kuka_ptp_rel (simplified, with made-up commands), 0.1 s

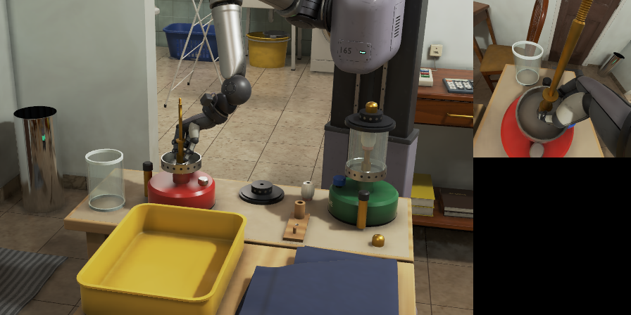R joints 120 24 16 105 71 57 17, 521 -275 124, 54 -3 -84, -23 -97 -11, 10, tips 11 22 105, 13 51 105, 6 38 53, -9 36 47. Torso joints 824. Base. Camera 1799 522 720, -83 -42 -37, -46 89 2

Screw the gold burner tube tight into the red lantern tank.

PTP_REL {A1 -1.46, A2 -0.82, A3 1.48, A4 -3.19, A5 4.73, A6 2.88, A7 0.77}
GRIP(0.0)
